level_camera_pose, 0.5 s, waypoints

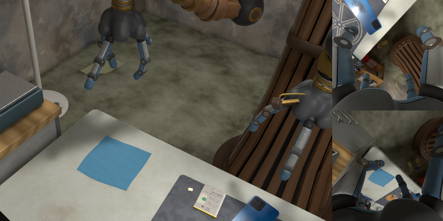R -67 551 828, 0 100 0, 87 0 -49, 59, tips 0 -26 180, 145 0 158, 0 53 184, -145 0 158. L 387 570 583, 0 100 0, -87 0 49, 195, tips 0 110 179, 110 0 179, 0 -110 179, -110 0 179. Camera 1479, 7 65 76, 99 -11 0
R483638457500600500587500451059t500500500i500500500m500500500r500500500 L597642396500600500413500549195t500500500i500500500m500500500r500500500

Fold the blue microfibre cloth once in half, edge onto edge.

R483638457500600500587500451034t500501499m500475496
